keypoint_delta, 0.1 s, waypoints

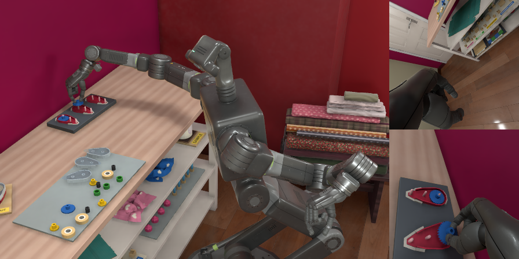R -538 1051 2057, 0 100 0, -89 0 -45, 2, tips 15 35 124, 16 61 125, 6 44 66, -10 41 59, -22 41 54. L 342 1019 1140, -4 91 -41, 100 0 -10, 12, tips 15 -27 124, 16 -65 126, 7 -44 74, -10 -40 66, -21 -39 59. Base. Camera 1941, -1 51 86, 100 1 0

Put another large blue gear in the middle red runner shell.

R500505503496499496504499499t501506498i501495498m500500501r500499501l501500500 L500500499496501501505501500t500500500i500500500m500500499r500500500l501500499 B500500500
